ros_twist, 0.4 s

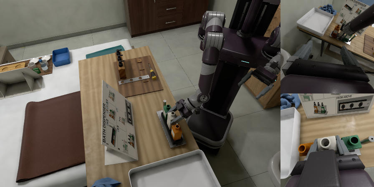R 597 -168 131, 56 -51 -65, -68 -74 0, 56. L 371 139 324, 75 -37 -55, -44 -90 0, 94. Base. Camera 1158 57 1062, -52 -39 -76, -54 84 -7

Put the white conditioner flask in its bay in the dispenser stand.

right_twist: {linear: {x: 0.000, y: -0.001, z: -0.055}, angular: {x: 0.01, y: 0.00, z: 0.01}}
right_gripper: {position: 0.050}
left_twist: {linear: {x: 0.000, y: 0.000, z: 0.000}, angular: {x: 0.00, y: 0.00, z: 0.00}}
left_gripper: {position: 0.094}
cmd_vel: {linear: {x: 0.000, y: 0.000}, angular: {z: 0.000}}
